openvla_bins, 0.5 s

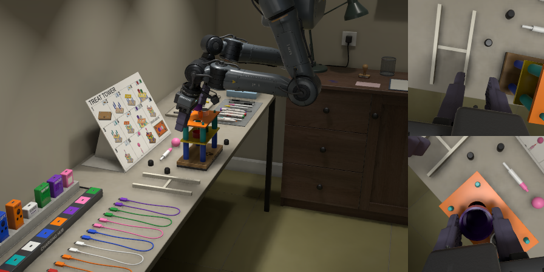R -23 -135 2134, -25 96 15, -64 -28 71, 42. L -79 -37 2009, -26 86 44, 31 -35 88, 30. Base. Camera 926, 0 -93 -37

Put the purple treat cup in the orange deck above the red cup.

128 148 134 129 126 128 110 128 128 128 128 128 128 82 128 128 128
